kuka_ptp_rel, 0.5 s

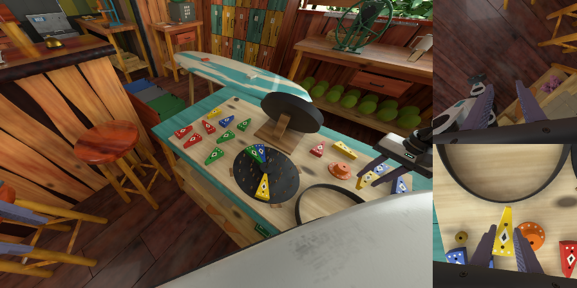R joints 93 117 -103 104 -94 80 -120, 208 -613 92, 0 0 -100, 95 30 0, 34. L joints 51 81 -43 128 91 -101 -52, 330 349 183, -1 0 -100, 99 -13 0, 45. Torso joints 390. Base. Head -18 49. Camera 144 -24 556, 63 -21 -75, -31 -95 0

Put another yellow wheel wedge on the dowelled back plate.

R: PTP_REL {A1 -1.88, A2 -6.66, A3 0.52, A4 11.51, A5 -1.58, A6 -0.45, A7 37.94}
R: GRIP(0.0)
L: PTP_REL {A1 0.09, A2 -0.01, A3 0.05, A4 -0.04, A5 0.09, A6 -0.10, A7 -0.01}
